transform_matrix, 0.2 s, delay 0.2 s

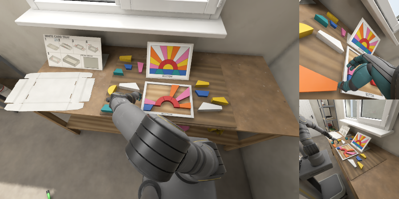R 337 280 83, 0 -1 -100, 92 -40 1, 46, tips 12 10 104, 18 69 105, 3 68 105. Base. Camera 6 166 691, 51 5 -86, 10 -100 0
matrix: 0.402 0.915 0.005 0.337 0.916 -0.402 -0.006 0.280 -0.004 0.007 -1.000 0.083; gripper: 0.046; thumb: 0.012 0.010 0.104; index: 0.018 0.069 0.105; middle: 0.003 0.068 0.105
base: 0.000 0.000 0.000

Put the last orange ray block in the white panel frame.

matrix: 0.012 1.000 0.002 0.314 1.000 -0.012 0.003 0.338 0.004 0.002 -1.000 0.062
